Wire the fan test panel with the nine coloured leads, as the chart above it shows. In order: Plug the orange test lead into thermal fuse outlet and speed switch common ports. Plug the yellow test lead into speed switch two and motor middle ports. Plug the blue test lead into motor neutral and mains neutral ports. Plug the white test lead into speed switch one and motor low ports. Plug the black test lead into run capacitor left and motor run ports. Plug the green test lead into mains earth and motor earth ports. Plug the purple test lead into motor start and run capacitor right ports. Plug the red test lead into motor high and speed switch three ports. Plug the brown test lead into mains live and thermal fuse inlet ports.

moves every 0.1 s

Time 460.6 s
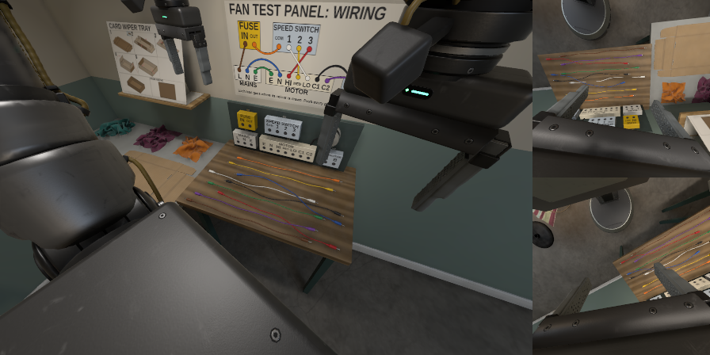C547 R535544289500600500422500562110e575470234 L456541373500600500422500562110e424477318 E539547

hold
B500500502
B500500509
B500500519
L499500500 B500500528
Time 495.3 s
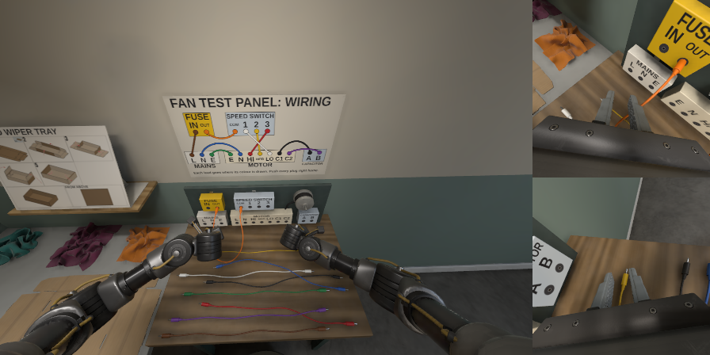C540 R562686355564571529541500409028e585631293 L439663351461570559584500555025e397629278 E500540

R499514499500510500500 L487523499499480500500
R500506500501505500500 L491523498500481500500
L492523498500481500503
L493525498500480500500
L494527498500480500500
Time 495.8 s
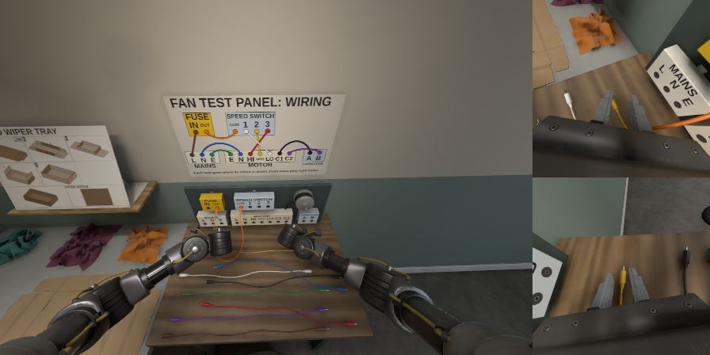C540 R562690355568571521529501404028e580631293 L433678350441571539555500584028e406632282 E500540

R500500500 L497529498500481500500
L499527499500483500500
L500522499500486500500
L501513499500491500500
L501505499
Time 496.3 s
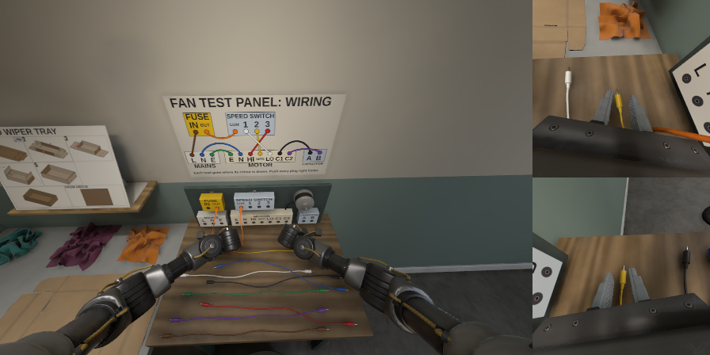C540 R562691355568571521530501404028e580631293 L432690349432570520529500596028e417633285 E500540

hold
hold
L499500500
R500504501499500500496 L499502500500500500497
R500511503 L499506501500501500500
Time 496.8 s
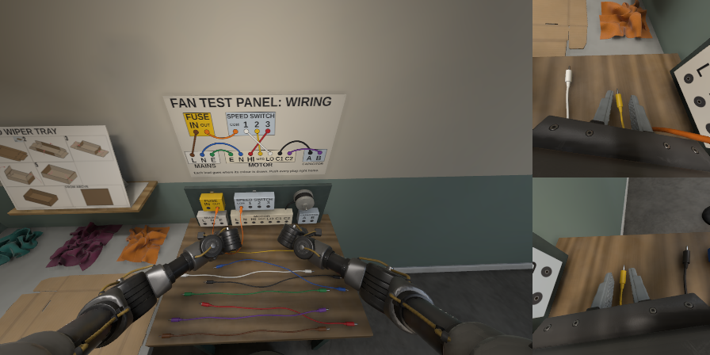C540 R562691355568571521530500404028e580631293 L433691349432570520529500596028e417633285 E500540

R500515503 L499510502500502499500
R499513502 L498513502500502499500
R500510500 L498512501
R500508500 L500509500
R500505500 L501506500
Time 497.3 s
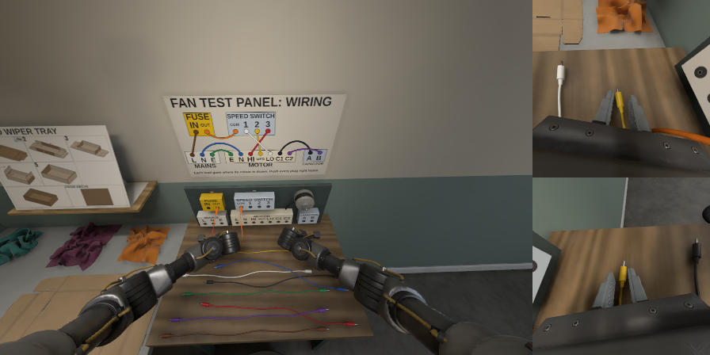C540 R562697356568571521529500404024e576632293 L432696350433571522531500595025e418633286 E500540

L501505500
L500504500
hold
L500501499
R500500500500500500476 L500501499500501500475
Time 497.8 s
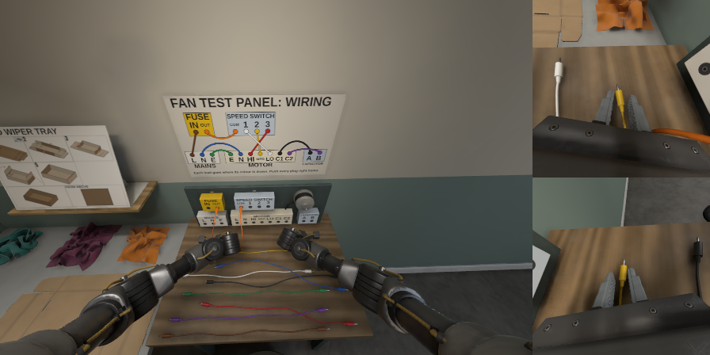C540 R562698356568571521530500404024e576632293 L432698350433571522531500595025e418633286 E500540

hold
hold
L500501500
hold
hold
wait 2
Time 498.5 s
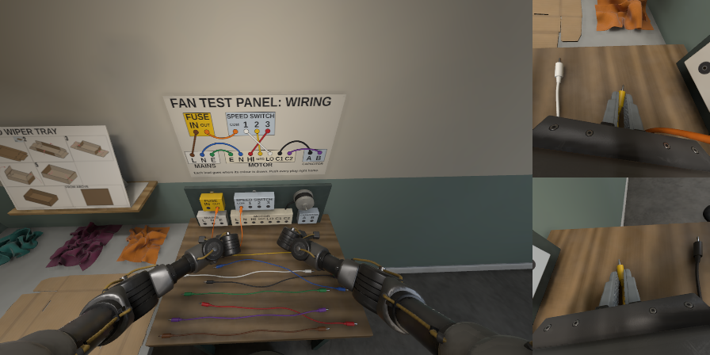C540 R562698356568571521530500404011e575632293 L432698350433571522532500595010e418633286 E500540

R499491498500499500500 L501492499
R497482496500497500500 L503483496500502500500
R496478493500491500500 L505478493500507500500
R495477489500485500500 L506477490500512500500
R495478487500481500500 L506477488500514500500
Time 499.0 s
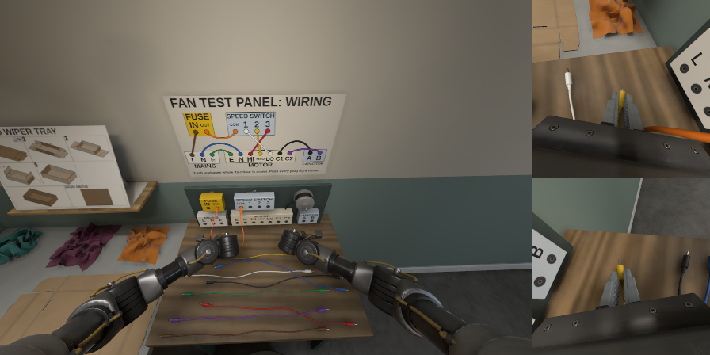C540 R559688352563571532545500411011e585631291 L434689347437571531544500590010e412633283 E500540

R495479488500480500500 L505478487500515500500
R493478488499481500500e529491499 L504478488500515500500e475495491
R491475488499481500500e526490501 L502476488500516500500e474494490
R489473487500481499500e524490500 L501473488500517500500
R487470486500480499500 L501470486500518500500
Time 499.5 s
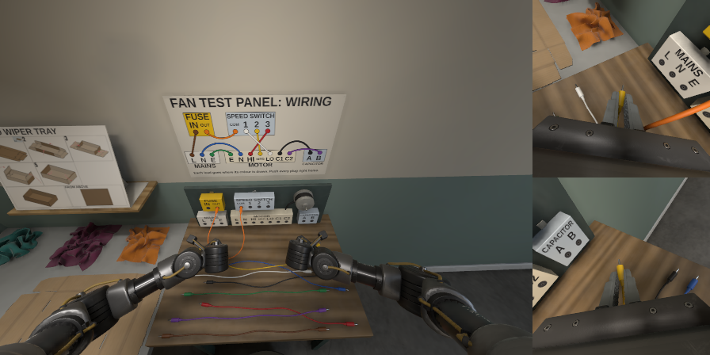C540 R555675345548571552574500433011e600627290 L436675340449571548569500573010e399631276 E500540

R484467485500480500500 L501468485500518501500
R483466485500481500500 L500467486500518501500
R481466486500481500500 L501466488500519500500
R477467489500481500500 L502467490500519500500
R468470495500480500500 L506470495500520500500
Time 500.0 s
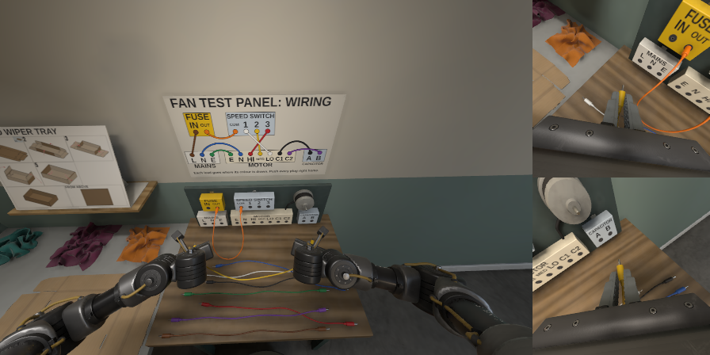C540 R544657338526571566593500464011e607624290 L437657333469571563590500544010e387629267 E500540

R460475502500481500500e485501509 L511475502500519500500
R453485512500483500500 L517484512501516500500
R448493521500486500500 L521492521501514500500
R446498526500488500500 L523496526500512500500
R447500527500489501500 L523498525500511500500
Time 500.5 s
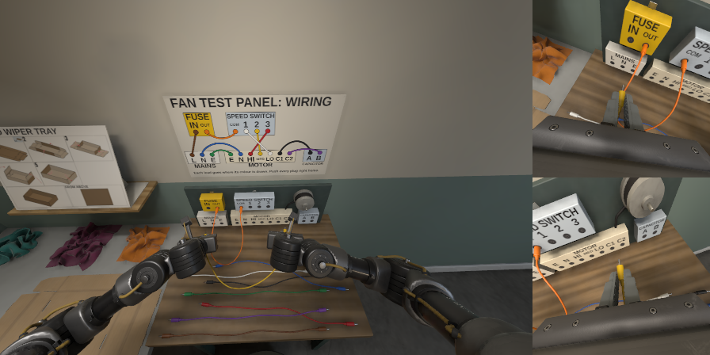C540 R518651346507571570600499491011e591626295 L448651342487571569598500518010e390632264 E500540

R449505527501489501500 L522498523500511500500
R453512527501490501500 L520498521500510499500
R464525529500493501500 L516499515501507499500
R477537530500495501500 L510498511501504500500
R490545529 L504499506
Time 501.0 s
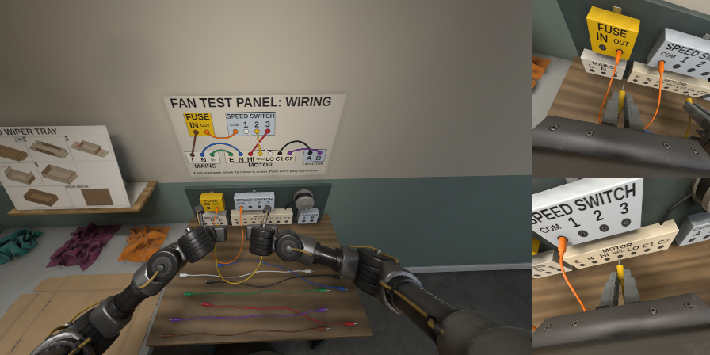C540 R498664362497571571600499504011e575625301 L456650351497571570600500505010e401637266 E500540

R497548526e490497504
R501546519e489501500
R502540513500500500500e489502499 L500500499
R502524509
R501510506
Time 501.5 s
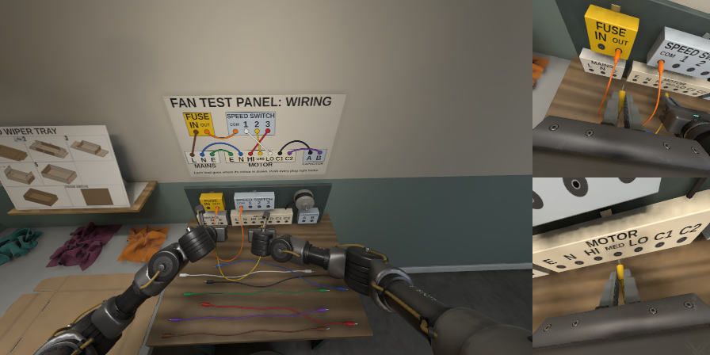C540 R498682370497571571600499505011e569624302 L456650351497571570600500505010e402638265 E500540

R501503503
hold
hold
hold
hold
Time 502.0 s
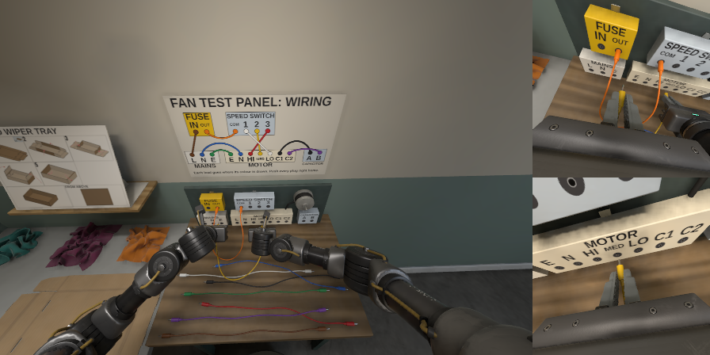C540 R498682371497571570600500505011e569624302 L456650351497571570600500505010e402638265 E500540

hold
hold
hold
hold
hold
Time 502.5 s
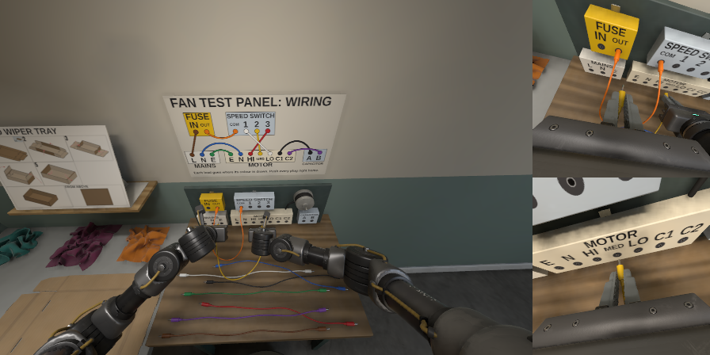C540 R498683371497571570600500504011e569624302 L456650351497571570600500505010e402638265 E500540

hold
R500499503
R499499506
R499499507
R499500506
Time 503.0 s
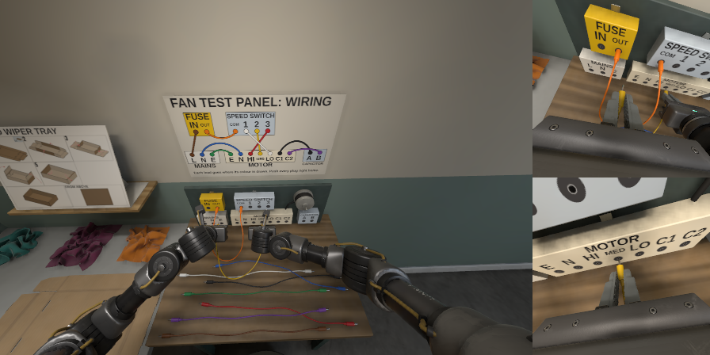C540 R498682373497571570600499504011e568624302 L456650351497571570600500505010e402638265 E500540

R499500506
R500500506
hold
R501500504
hold
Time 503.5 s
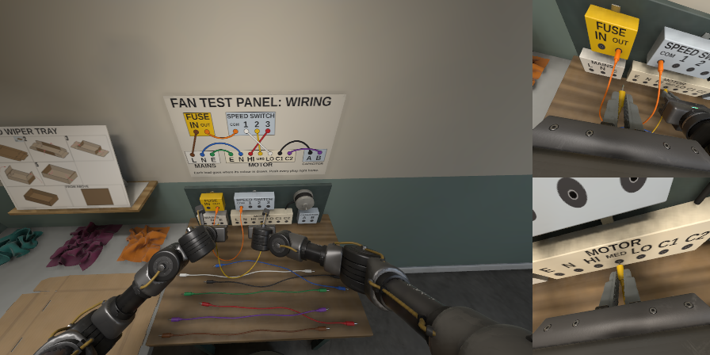C540 R498682375497571570600500505011e567623303 L456650351497571570600500505010e402638266 E500540

hold
hold
R500500505
R500500509
R500500513
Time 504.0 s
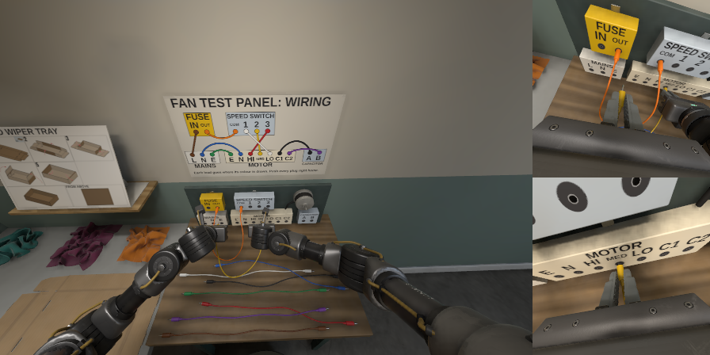C540 R497682376497571570600499505011e565623304 L456650351497571570600500505010e402638266 E500540

R500500515
R500500513
hold
R501500507
R501500504
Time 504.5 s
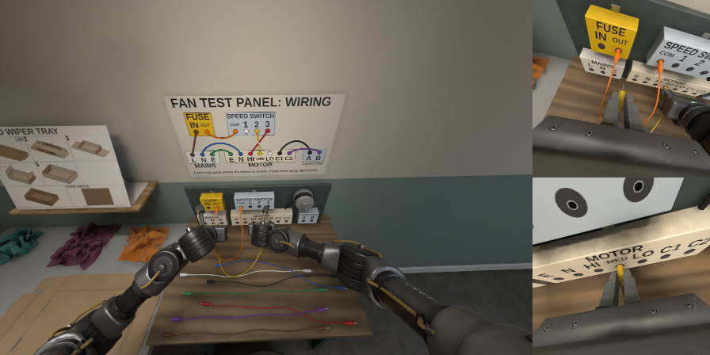C540 R497682377497572569600499505011e565623304 L456650351497571570600500505010e402638266 E500540

R501500502
R500500500
hold
hold
R500500501500500500510
hold
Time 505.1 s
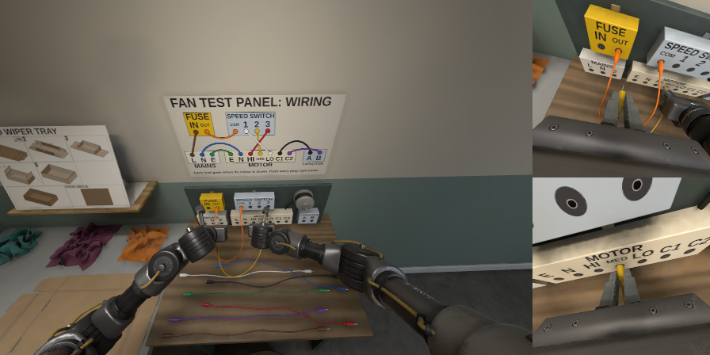C540 R497682376497571570600499505011e565623303 L456650351497571570600500505010e402638266 E500540

hold
hold
R500498498
R501491492
R501482484
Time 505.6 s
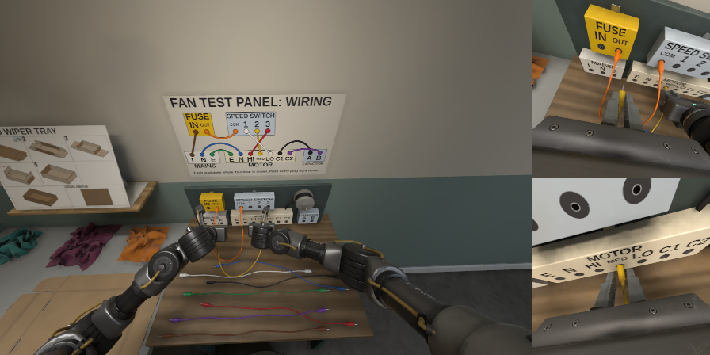C540 R498681375497571570600499505021e567623303 L456650351497571570600500505010e402638265 E500540

R501471477
R502461472
R503455469
R507454469500501500500 L503500500
R520460472500503500500 L516500502
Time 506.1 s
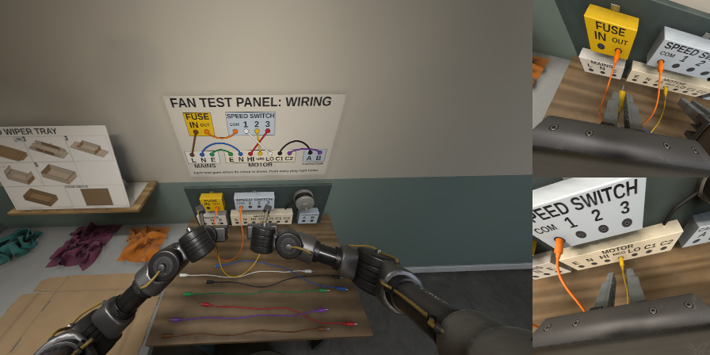C540 R499661361497571570600500504021e576625301 L456650351497571570600500505010e402638266 E500540

R535468476500504500500 L532500504
R548481485500506500500e537504487 L546500506500501500500
R557491492501507500500e543500487 L555501507
R560497495501507499500e545500483 L558501508500501500500
R558500496500507499500e543500480 L555501509
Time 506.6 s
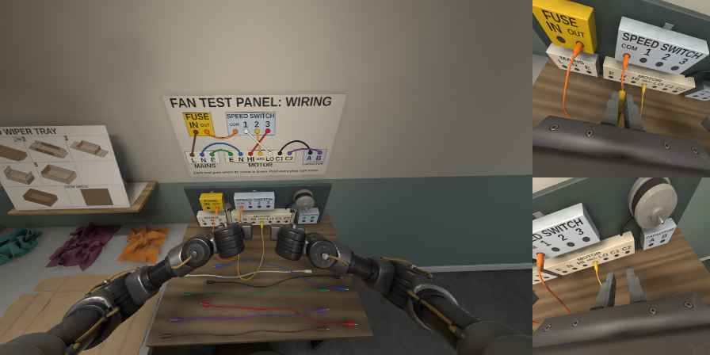C540 R521651353503570571600501496021e595628292 L477651354497571571600500505010e412631286 E500540

R550500497500506500500 L546503515
R541500497500505500500 L536504523
R523499499 L520506532
R508500500 L506507535
L498505526
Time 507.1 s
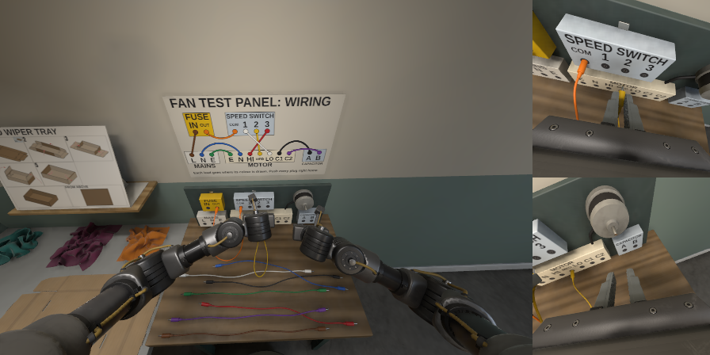C540 R541651352508571570599501488021e607628285 L495653366496571571600500505010e427626298 E500540

L498502513
L498500504
R500499499
L500499500
hold
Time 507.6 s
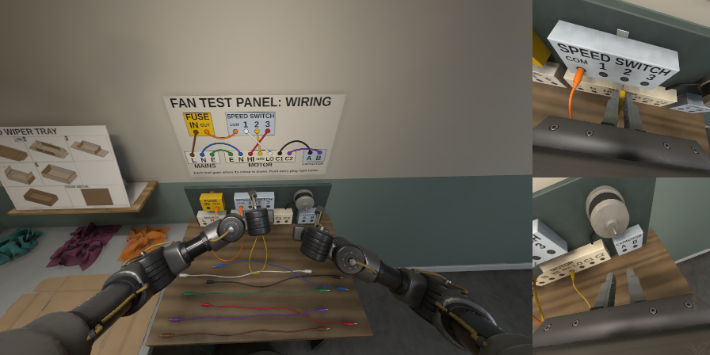C540 R541651352509571570599500488021e607628285 L495654372497571571600500504010e428625299 E500540

hold
hold
L500500503
L500500506
L500500507
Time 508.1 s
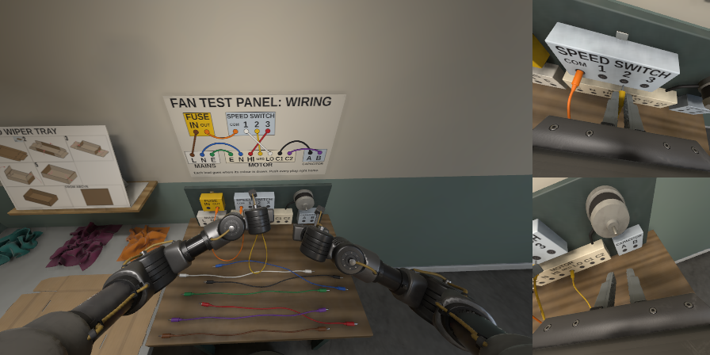C540 R541651352509571570599500488021e607628285 L495654373497571571600500504010e428624300 E500540

L499501507
L499500507
L500499506
L499500505
hold
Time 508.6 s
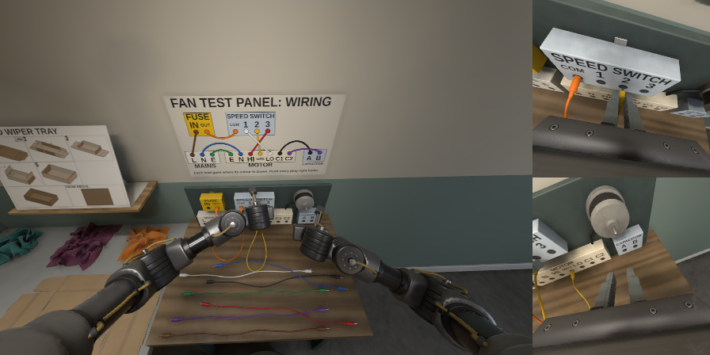C540 R541651352509570570599500488021e607628285 L495654376497571570600500504010e429624301 E500540

hold
L499500507
L499500511
L499500513
L499500514501500500500
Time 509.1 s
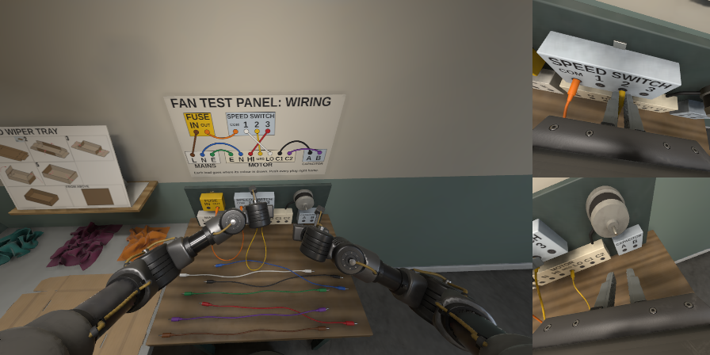C540 R541651353509570571599500488021e607628286 L495654378497571570600500504010e430623302 E500540

L499500513
L499500510
L499500506
L499500503
L499500500
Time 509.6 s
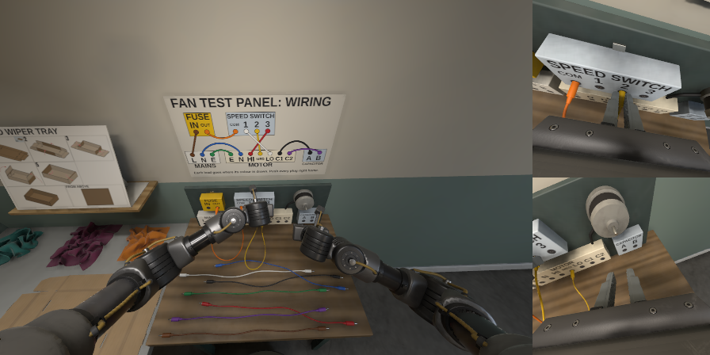C540 R541651352509571570599500488021e607628285 L495654378497571570600500504010e430623301 E500540

L500500498
L500500498
hold
hold
L500500498500500500510
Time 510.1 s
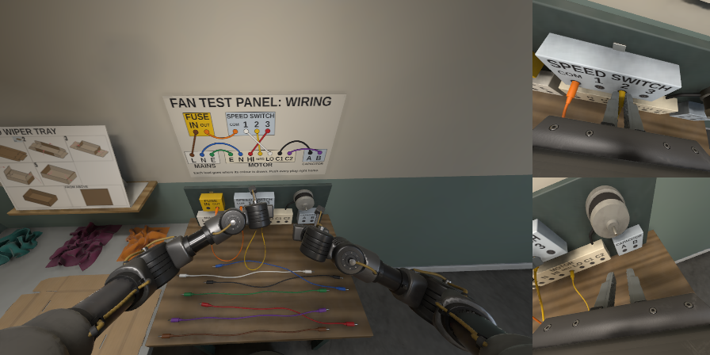C540 R541651352509571570599500488021e607628285 L495654378497570571600500504010e429622301 E500540

hold
hold
hold
L500496495
L500488488
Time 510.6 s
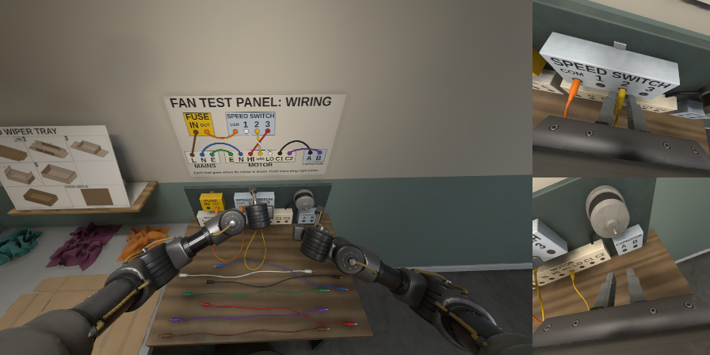C540 R541651352509571570599500488021e607628285 L495653376498571571600500504020e429623301 E500540

L501484475
L501486459
L501490452
L501493455e493509488
L501496468e494504494
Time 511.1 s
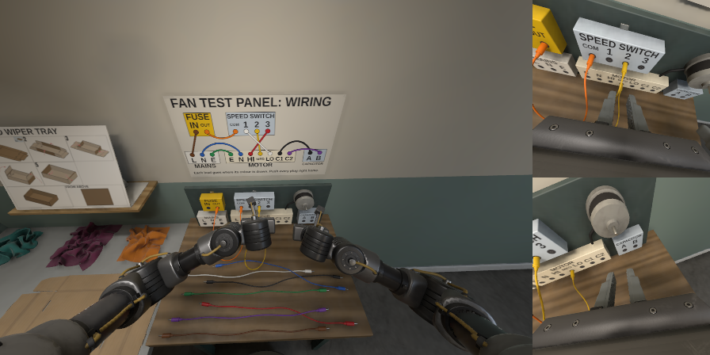C540 R541651352509571570599500488021e607628285 L496647355498570571600500503020e427629294 E500540

L500499485
hold
hold
hold
B496500497
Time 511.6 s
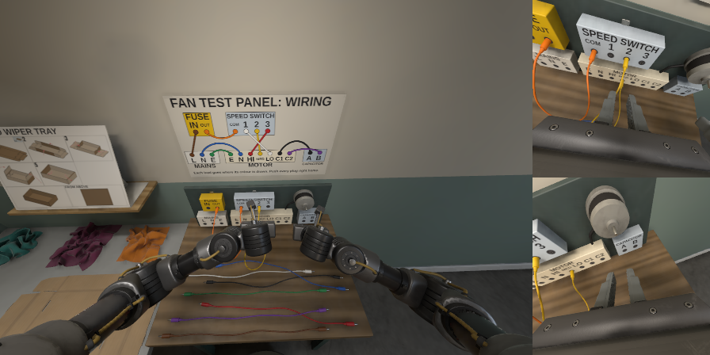C540 R541651352509571570599500488021e607628285 L496646353497571571600500504020e426629293 E500540

B484500489
B469501478
L502497494 B456501469
B449502465
R501497495 B447502465
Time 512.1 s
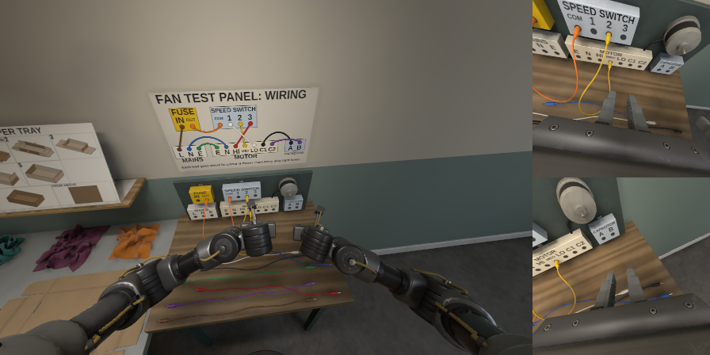C540 R541651352509571570599500488021e605628290 L496646353497570571600500504020e424630295 E500540

B452501468
B465501477
B480500486
hold
L499503505
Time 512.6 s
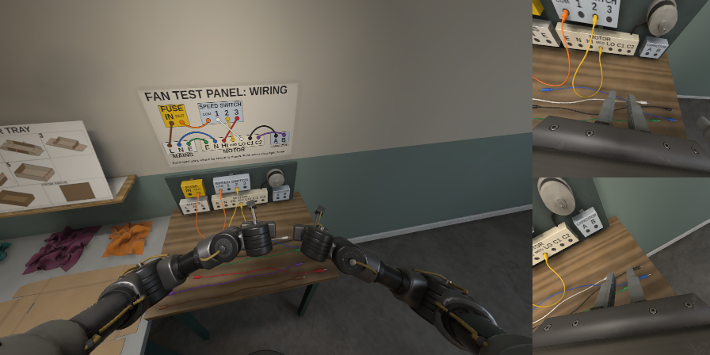C540 R542651353509570571599500488021e607628285 L496646353497570571600500504020e426629294 E500540

hold
hold
hold
hold
hold
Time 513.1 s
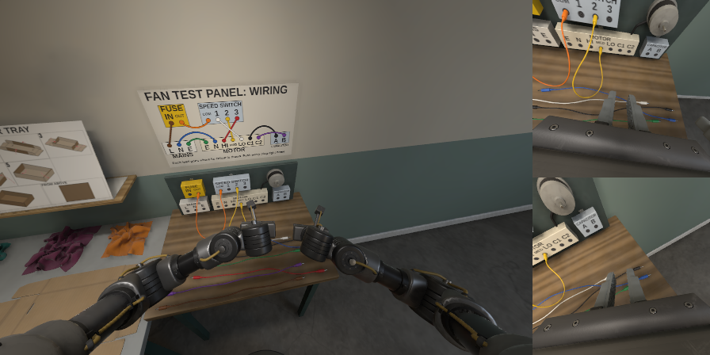C540 R542651353509570570599500488021e607628286 L496646353497570571600500504020e426630294 E500540

hold
hold
hold
R505508500500504500500 L485502502500495500500
R511518503500509500504 L469506505500490500500
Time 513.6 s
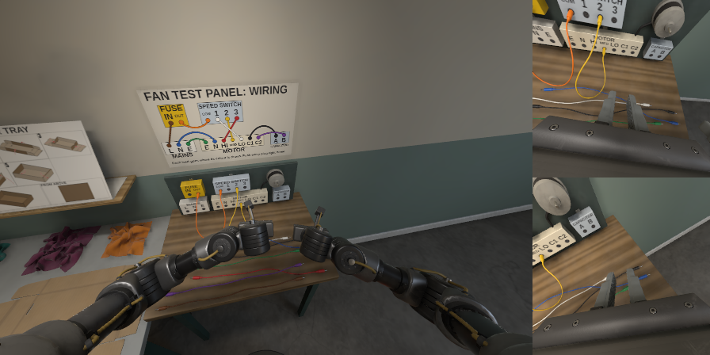C540 R543654353511571570599500484021e607627286 L491647354494570571600500509020e425629293 E500540

R517528507500514500500 L455511509500486500500
R521536509500517500500 L446513512500484500500
R522537508500519500500 L442513513500482500500
R519533506499519500503 L443513511500482500500
R515529503499520500500 L443514509500481500500
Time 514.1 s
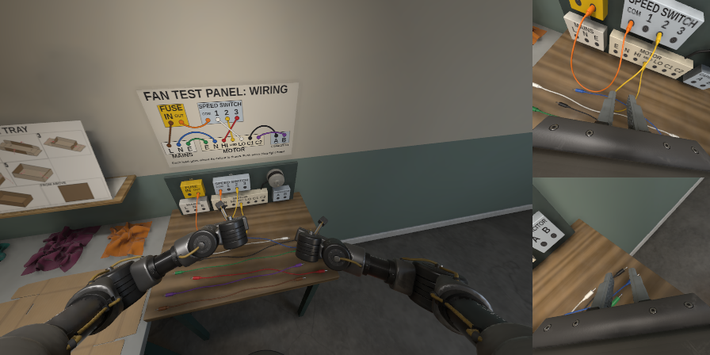C540 R554671357533571562588500453028e607623291 L463654359473571565592500538020e410627290 E500540

R511525502500520500500 L445516508500481500503
R508521502500520500500 L450520506500480500500
R505518501500519500500 L457525502500481500505
R503516499500519500500 L464528498500480501500
R502514499500519500500 L471529496500480501500
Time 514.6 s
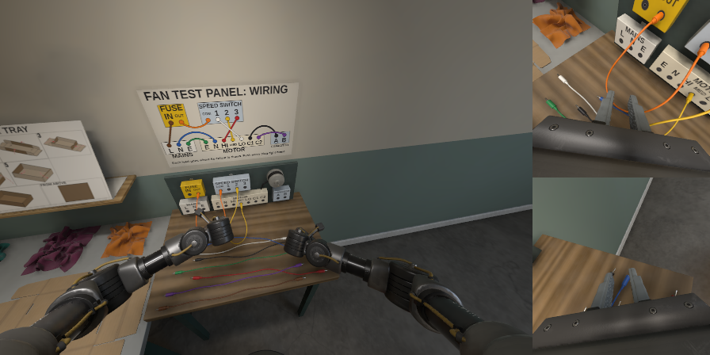C540 R557682357553571546565500424028e595627293 L439667360451570551572500569025e403626287 E500540

R501513498500519500500 L478527496500480500500
R500513498500519500500 L483525495500481500500
R500513499500520500500 L489522496500481500500
R500513499500519500500 L493519497500480500503
R500510499500515500500 L496517498500480500500
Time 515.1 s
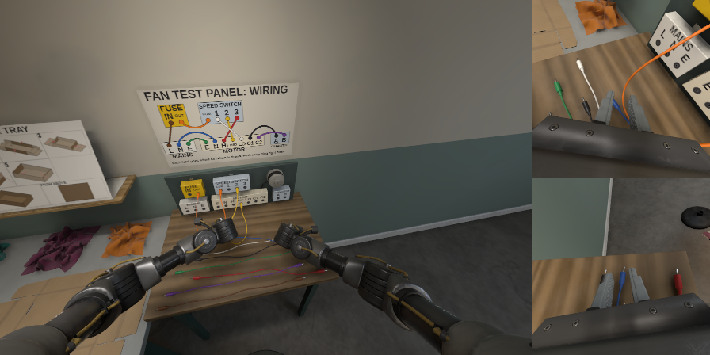C540 R557689357566571525535500406028e580630294 L432679359436571530542499591027e410628289 E500540

R500507499500511500500 L498515498500480500500
L499514498500481500500
R500501500 L500514498500481500500
R501500500500500500500 L500514499500481500500
L501513499500481500500
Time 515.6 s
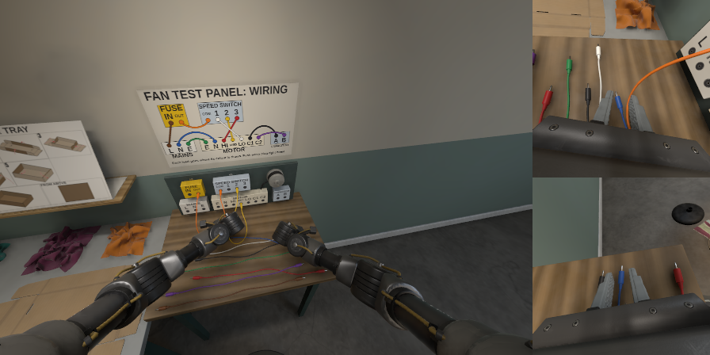C540 R557690357568571520528500404028e575630295 L431687358429571505507500600028e424629293 E500540

L501511499500484500500
L501509499500488500500
L500505499500493500500
hold
hold
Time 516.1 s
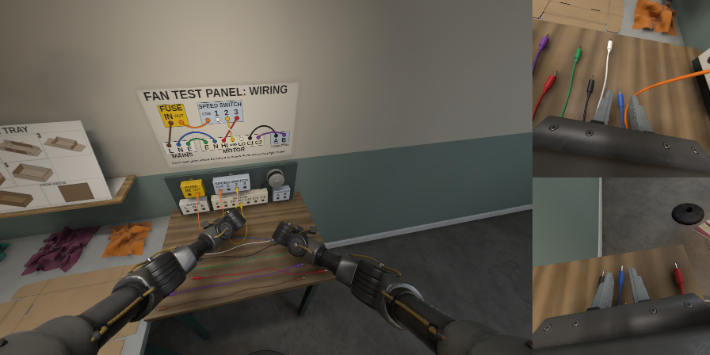C540 R557690357568571520528500404028e575630295 L431690358429570494492500600029e433627297 E500540

L500493500500504499500
L500486499500509499500
L500480497500514500500
L500479493500518500500
L500489482500518500500
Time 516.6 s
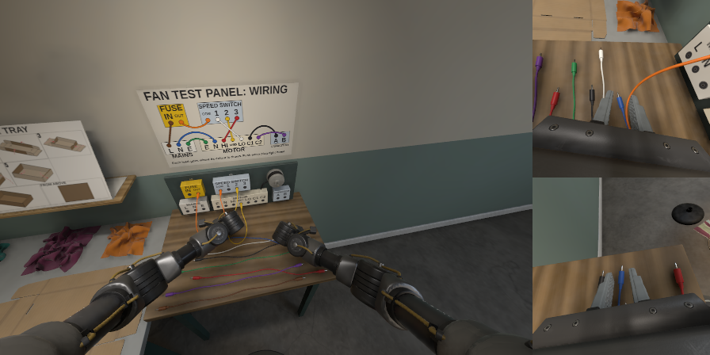C540 R557690356568571520528500404028e575630295 L432682356431571511515499599028e422629292 E500540

L499502473500514500497
L499519478500505500500
L500529491500495500500
L500527505499489500500
L500518514499488500500
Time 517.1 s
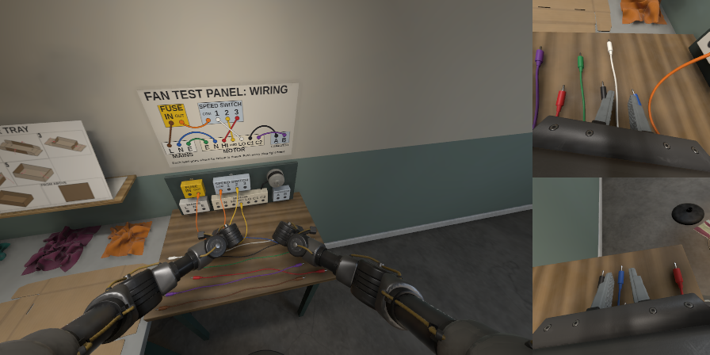C540 R557690357568571520528500404028e575630295 L431692350430571509513500599025e420633287 E500540

L500508518500489500500
L499502519501489500500
L499500516500491500500
L499499512500494500500
hold
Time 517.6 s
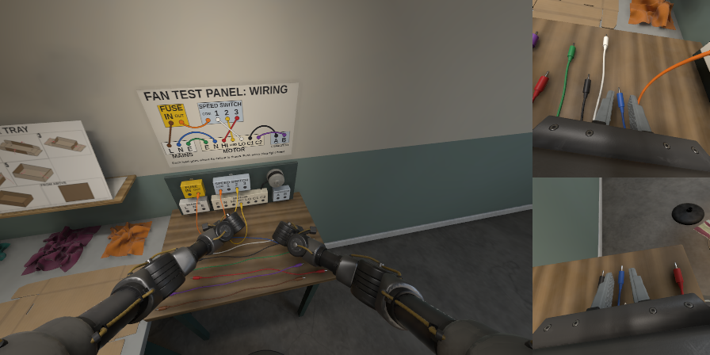C540 R557690356568571520528500404028e575630295 L431694358429571498497500600025e433628296 E500540

hold
L500500500
hold
hold
R501504502500502500497 L499506501500497500497
